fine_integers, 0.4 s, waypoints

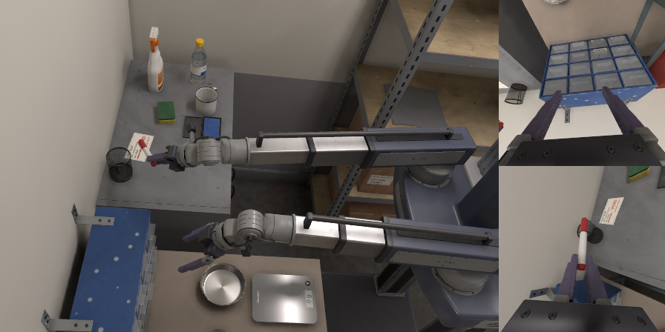R 899 -157 1128, 68 -34 -65, -73 -17 -67, 16. L 781 134 1102, 64 -3 -76, 5 100 0, 80. Camera 756 697 2229, -10 -61 -78, -99 0 13
89938,-15653,112793,-18997,18435,-11537,1573,78150,13357,110158,561,24408,-177,8000

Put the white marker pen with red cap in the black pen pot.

94322,-16981,112858,-11967,21230,-8509,2,78137,13361,110171,563,24394,-186,8000
